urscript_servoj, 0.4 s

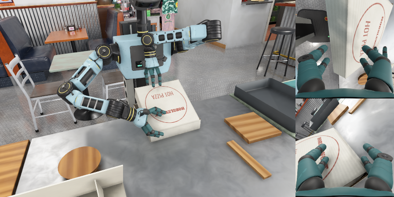R joints 38 54 -49 107 -72 50 -108, 473 -74 84, 14 86 -49, 73 -43 -53, 87, tips 18 -52 131, 19 51 131, -19 52 131, -19 -51 131. L joints 113 11 -85 130 -77 89 120, 246 -18 186, 20 1 -98, 98 1 20, 81, tips 19 49 131, 19 -48 131, -19 -48 131, -19 49 131. Torso joints 632. Base. Camera 1126 -334 622, -83 26 -50, 33 94 -5
servoj([0.6600, 0.9389, -0.8603, 1.8617, -1.2583, 0.8678, -1.8857]) # right
rq_move(57) # right
set_thumb([0.018, -0.052, 0.131]) # right
set_index([0.019, 0.051, 0.131]) # right
set_middle([-0.019, 0.052, 0.131]) # right
set_ring([-0.019, -0.051, 0.131]) # right
servoj([1.9751, 0.1883, -1.4811, 2.2729, -1.3398, 1.5466, 2.1010]) # left
rq_move(70) # left
set_thumb([0.019, 0.049, 0.131]) # left
set_index([0.019, -0.048, 0.131]) # left
set_middle([-0.019, -0.048, 0.131]) # left
set_ring([-0.019, 0.049, 0.131]) # left
set_torso([0.632])
set_base([0.000, 0.000, 0.0000])

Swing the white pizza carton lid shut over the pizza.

servoj([0.6458, 0.9592, -0.8556, 1.8846, -1.2577, 0.8527, -1.8775]) # right
rq_move(56) # right
set_index([0.019, 0.052, 0.131]) # right
set_middle([-0.019, 0.052, 0.130]) # right
servoj([1.9042, 0.1673, -1.6049, 2.3015, -1.4536, 1.4655, 2.1235]) # left
rq_move(71) # left
set_base([0.000, 0.000, 0.0003])
